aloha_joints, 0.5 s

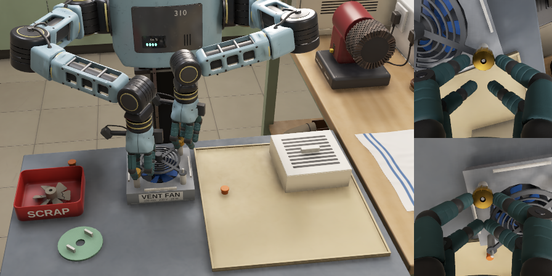R joints 100 28 -102 89 -81 83 68, 505 -98 93, 0 0 -100, -99 16 0, 20, tips 18 -18 131, 19 18 131, -19 8 128, -19 -7 127. L joints 102 23 -101 107 -82 80 -121, 398 21 92, 0 0 -100, -91 41 0, 29, tips 19 22 131, 19 -23 131, -19 -15 129, -19 14 129. Torso joints 682. Base. Camera 1542 -82 977, -79 11 -61, 13 99 0
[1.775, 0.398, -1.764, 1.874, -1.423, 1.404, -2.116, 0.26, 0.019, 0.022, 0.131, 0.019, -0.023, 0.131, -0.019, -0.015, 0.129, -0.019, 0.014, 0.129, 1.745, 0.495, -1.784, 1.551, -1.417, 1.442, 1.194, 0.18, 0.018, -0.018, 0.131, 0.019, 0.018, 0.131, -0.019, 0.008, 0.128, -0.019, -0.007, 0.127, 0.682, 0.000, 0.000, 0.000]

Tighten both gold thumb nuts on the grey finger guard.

[1.838, 0.384, -1.816, 1.946, -1.394, 1.348, -0.803, 0.32, 0.019, 0.026, 0.131, 0.019, -0.026, 0.131, -0.019, -0.024, 0.131, -0.019, 0.025, 0.131, 1.743, 0.492, -1.786, 1.547, -1.418, 1.441, 1.195, 0.05, 0.018, -0.012, 0.129, 0.019, 0.007, 0.127, -0.019, 0.010, 0.128, -0.019, -0.008, 0.127, 0.683, 0.000, 0.000, 0.000]
